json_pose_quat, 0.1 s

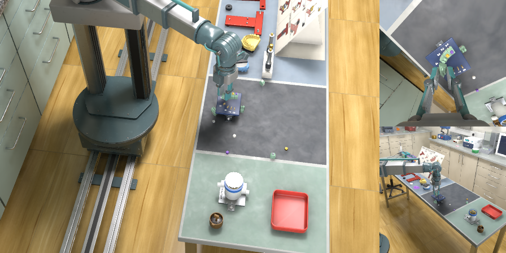R 424 571 940, 0 0 -100, 56 83 0, 18. Base. Camera 1635 642 2367, -59 -10 -80, -15 99 -1
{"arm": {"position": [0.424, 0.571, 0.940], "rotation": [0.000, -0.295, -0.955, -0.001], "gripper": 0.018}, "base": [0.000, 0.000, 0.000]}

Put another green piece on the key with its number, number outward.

{"arm": {"position": [0.424, 0.571, 0.935], "rotation": [0.000, -0.295, -0.955, 0.000], "gripper": 0.017}}
